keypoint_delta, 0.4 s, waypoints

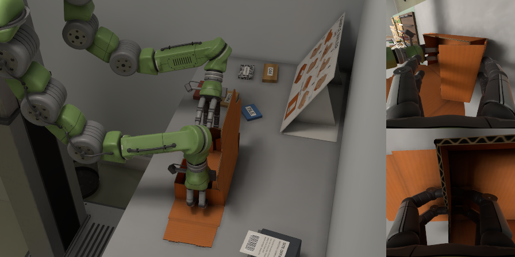R -29 1247 1121, 4 100 -1, 25 0 97, 0, tips 19 -8 128, 18 6 131, -18 7 125, -18 -9 127. L -4 1135 1336, -17 69 -71, 16 73 67, 119, tips 19 69 148, 18 -65 150, -18 -65 150, -18 69 148. Base. Camera 1253, -3 65 76, 100 4 0

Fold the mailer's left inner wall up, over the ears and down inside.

R498520501491499502491499502t499518487i500471474m500473483r500530481 L500501491484439443511552550t500467501i500543499m500544499r500453500 B500500500
